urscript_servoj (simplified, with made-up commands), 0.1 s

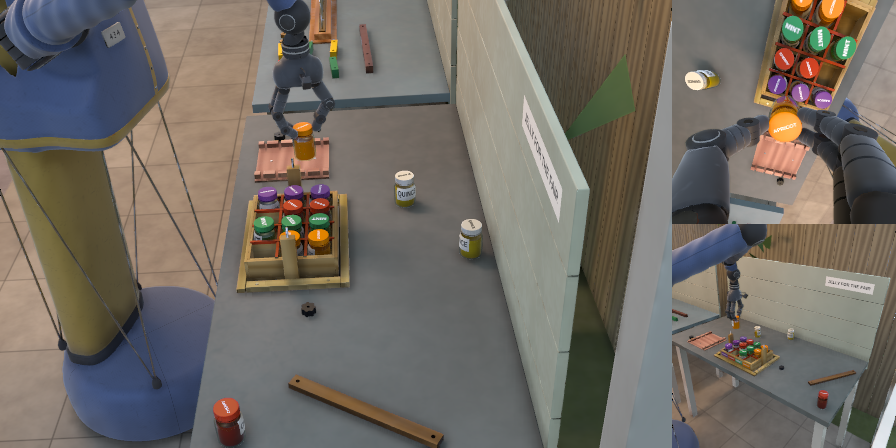R joints 122 30 -118 124 -66 17 -29, 621 -99 244, 0 1 -100, -87 -48 0, 35, tips 0 -30 176, 15 27 177, -15 29 178. Torso joints 695. Base. Camera 1214 -1734 1185, -25 78 -58, 96 27 -6
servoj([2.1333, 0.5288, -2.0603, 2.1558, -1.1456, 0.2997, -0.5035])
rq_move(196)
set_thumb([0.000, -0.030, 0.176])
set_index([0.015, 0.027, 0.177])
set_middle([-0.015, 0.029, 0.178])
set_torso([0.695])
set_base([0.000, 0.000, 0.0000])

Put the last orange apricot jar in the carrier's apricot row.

servoj([2.1744, 0.6156, -2.0954, 2.1947, -1.1680, 0.3106, -0.6697])
rq_move(221)
set_thumb([0.000, -0.017, 0.172])
set_index([0.015, 0.017, 0.174])
set_middle([-0.015, 0.019, 0.175])
set_base([0.000, 0.000, 0.0001])
